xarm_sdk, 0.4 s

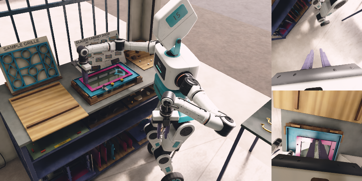R 608 -270 89, 0 0 -100, 43 -90 0, 14. L 260 420 168, 0 0 -100, -98 22 0, 27. Base. Camera 652 1183 1123, -23 -76 -61, -97 26 4
right.set_servo_cartesian([608.5, -269.8, 89.4, -180.0, 0.0, 25.2])
right.set_gripper_position(90)
left.set_servo_cartesian([260.5, 419.5, 168.0, 179.9, -0.2, -102.5])
left.set_gripper_position(180)
base.move(0.0, 0.0, 0.0)

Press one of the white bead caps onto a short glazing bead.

right.set_servo_cartesian([608.7, -269.6, 80.6, -180.0, 0.0, 25.2])
right.set_gripper_position(0)
left.set_servo_cartesian([260.5, 419.6, 167.9, 179.9, -0.2, -102.5])
